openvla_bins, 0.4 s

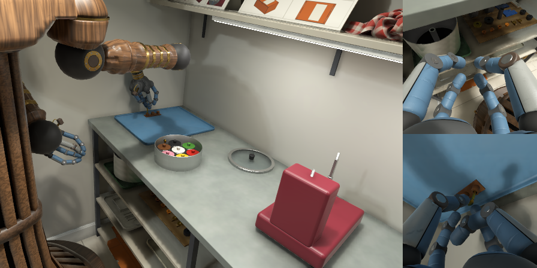R -302 -160 1698, 15 78 61, -64 -39 66, 10, tips 0 -14 179, -26 0 121, 0 15 179, -40 0 179. L -557 93 1387, 78 44 45, 58 -23 -78, 29, tips 0 25 178, 24 0 178, 0 -24 178, -24 0 178. Base. Camera 1495, 12 -90 -42

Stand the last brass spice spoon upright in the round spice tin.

127 131 130 128 128 128 8 128 129 128 128 128 128 128 125 127 128 128 128 128 128 128 128 128 128 38 128 128 128 128 128 128 128 128 128 128 128 128 128 128 128
